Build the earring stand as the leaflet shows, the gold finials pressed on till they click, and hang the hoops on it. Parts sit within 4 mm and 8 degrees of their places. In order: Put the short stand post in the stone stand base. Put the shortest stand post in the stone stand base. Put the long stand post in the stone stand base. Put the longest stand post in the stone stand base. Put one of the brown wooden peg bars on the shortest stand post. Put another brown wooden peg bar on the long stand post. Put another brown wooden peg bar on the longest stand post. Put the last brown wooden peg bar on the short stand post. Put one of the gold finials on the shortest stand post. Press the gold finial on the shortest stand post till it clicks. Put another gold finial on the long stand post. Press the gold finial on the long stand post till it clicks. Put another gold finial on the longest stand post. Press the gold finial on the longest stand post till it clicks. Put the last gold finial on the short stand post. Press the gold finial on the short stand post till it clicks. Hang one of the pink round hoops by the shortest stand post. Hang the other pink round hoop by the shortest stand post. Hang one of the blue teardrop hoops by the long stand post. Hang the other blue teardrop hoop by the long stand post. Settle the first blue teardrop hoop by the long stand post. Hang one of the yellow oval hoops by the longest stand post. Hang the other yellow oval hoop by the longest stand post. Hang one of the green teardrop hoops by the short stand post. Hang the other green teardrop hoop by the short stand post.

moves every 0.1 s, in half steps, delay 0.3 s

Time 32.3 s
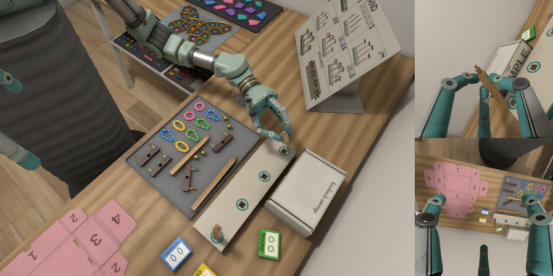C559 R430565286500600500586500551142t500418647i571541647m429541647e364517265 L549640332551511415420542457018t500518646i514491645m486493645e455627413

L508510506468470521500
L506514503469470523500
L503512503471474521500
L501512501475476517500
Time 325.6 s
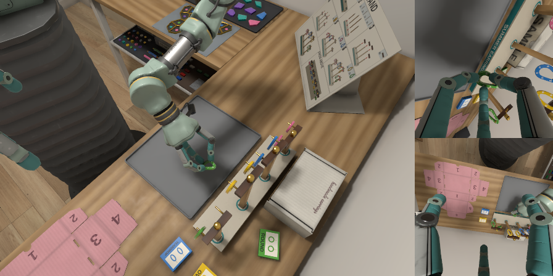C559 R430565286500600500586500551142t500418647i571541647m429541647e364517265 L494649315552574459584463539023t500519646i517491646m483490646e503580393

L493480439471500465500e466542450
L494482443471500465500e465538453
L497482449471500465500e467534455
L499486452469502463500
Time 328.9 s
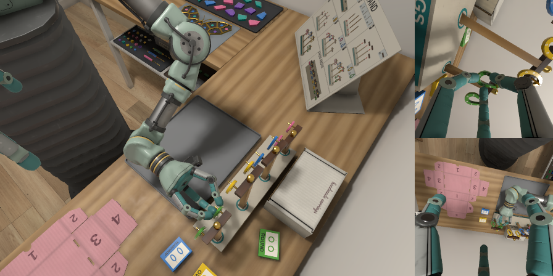C559 R430565286500600500586500551142t500418647i571541647m429541647e364517265 L501645283576510436558447561025t500521646i517491645m482489646e486599370

hold
hold
hold
hold
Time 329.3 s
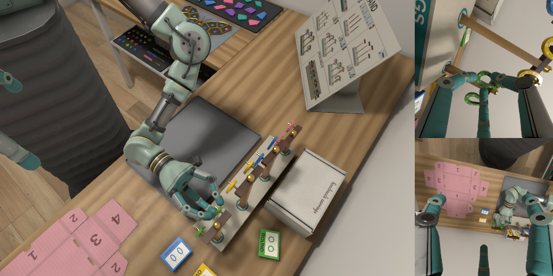C559 R430565286500600500586500551142t500418647i571541647m429541647e364517265 L501645283576510436558447561029t500523646i519489646m481489646e486599370

L482494513t500508500i507496500m493496500e500500500
L467490530t500517500i514492500m486492500e501504513
L454486553t500521500i518490500m482489500e504510531
L453480570i514492500e506512548
L458472587e513508564
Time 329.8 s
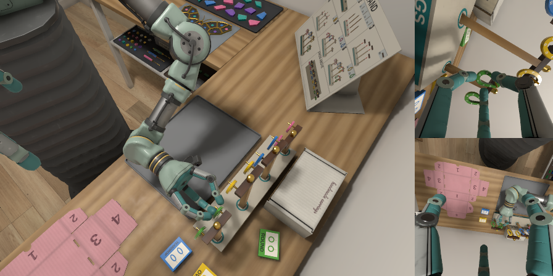C559 R430565286500600500586500551142t500418647i571541647m429541647e364517265 L500645284576510436558447561036t500526647i522487647m478487647e486599370

L464466597e516504574
L473466598e518498573
L479470587
L486478556
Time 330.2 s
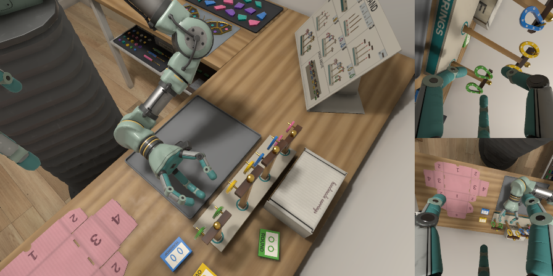C559 R430565286500600500586500551142t500418647i571541647m429541647e364517265 L493642296576511436559447561072t500544647i538478647m462478647e488601378

hold
L495494507
hold
hold
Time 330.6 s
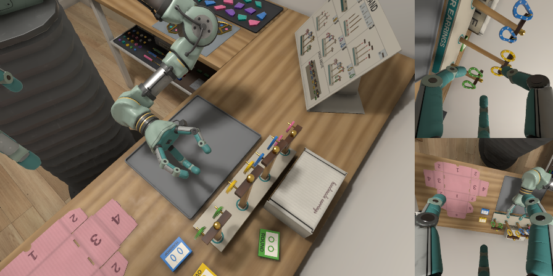C559 R430565286500600500586500551142t500418647i571541647m429541647e364517265 L490637309576511436559447561073t500545647i538478647m462477647e490600389

hold
hold
hold
hold
hold
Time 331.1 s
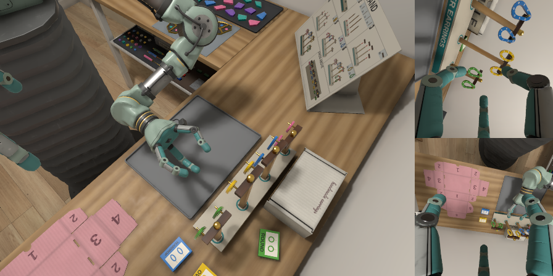C559 R430565286500600500586500551142t500418647i571541647m429541647e364517265 L490637309576510436558447561073t500545647i538478647m462477647e490600390

hold
hold
hold
hold
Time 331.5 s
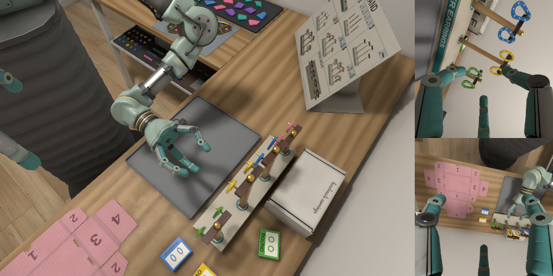C559 R430565286500600500586500551142t500418647i571541647m429541647e364517265 L490637309576510436558447562073t500545647i538478647m462477647e490600390

hold
hold
hold
hold
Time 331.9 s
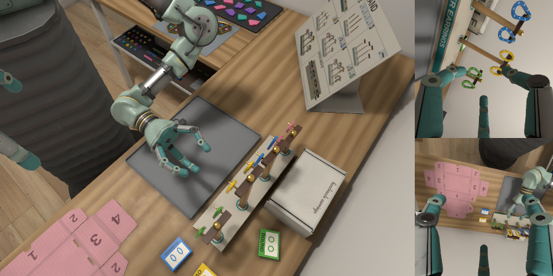C559 R430565286500600500586500551142t500418647i571541647m429541647e364517265 L490637309576510436558447561073t500545647i538478647m462477647e490600390

done
